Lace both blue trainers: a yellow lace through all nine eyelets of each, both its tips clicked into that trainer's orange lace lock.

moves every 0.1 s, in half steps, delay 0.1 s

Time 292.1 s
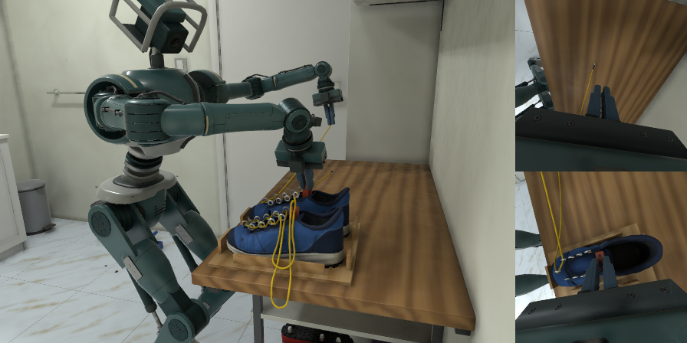C516 R530570484521587544590500457008e447521437 L575558640513596477589479459004e498522673

hold
hold
hold
hold
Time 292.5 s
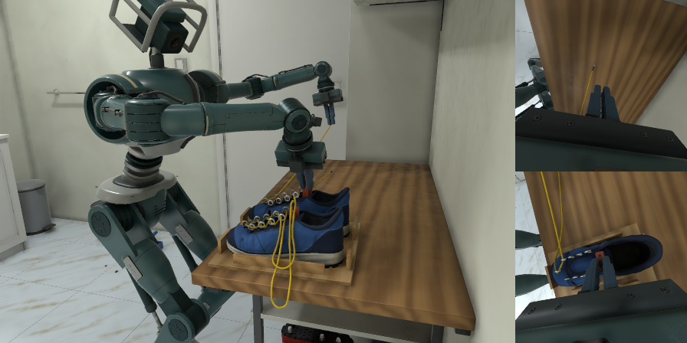C516 R530570484521587544590500457008e447521437 L575558640513596477589479460004e498522673

hold
L492504474498500500500
L482506445494502498500
L470506420490504499500
R498522500 L465508406488504499500
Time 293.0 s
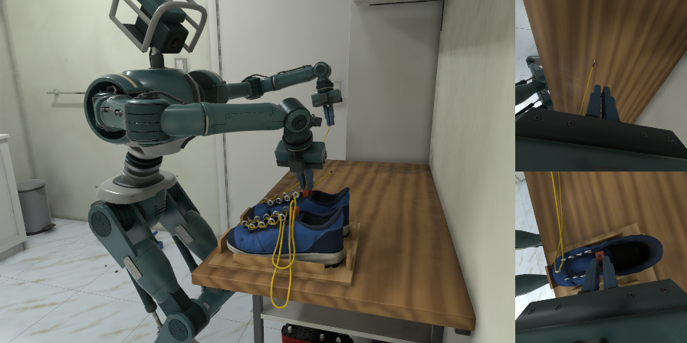C516 R530570484521587544590500457008e447521437 L573558634513596475589477460004e498522673

R496504496 L461508397488504499500
R493482492498500504510 L461508397486506497500
R490470495496500502500 L461508397486506497500
R486466503494502498500 L459506399486504497500
